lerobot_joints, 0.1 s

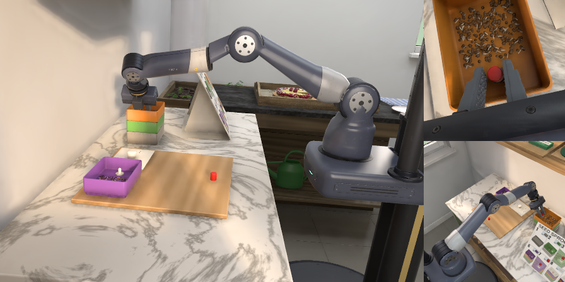R joints 1 73 27 142 -81 95, 727 -149 109, 1 -61 -79, -100 -1 0, 24. Torso joints 470. Base. Camera 441 1132 466, 3 -95 -33, -100 -5 7
{"j1.pos": 1.1, "j2.pos": 73.2, "j3.pos": 27.4, "j4.pos": 141.7, "j5.pos": -80.5, "j6.pos": 95.3, "grip.pos": 22, "t1.pos": 469.6, "forward.pos": 0.0, "left.pos": 0.0, "turn_left.pos": 0.0}

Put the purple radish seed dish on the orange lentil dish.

{"j1.pos": 1.1, "j2.pos": 72.3, "j3.pos": 27.2, "j4.pos": 141.8, "j5.pos": -81.4, "j6.pos": 94.5, "grip.pos": 29, "t1.pos": 469.6, "forward.pos": 0.0, "left.pos": 0.1, "turn_left.pos": 0.0}
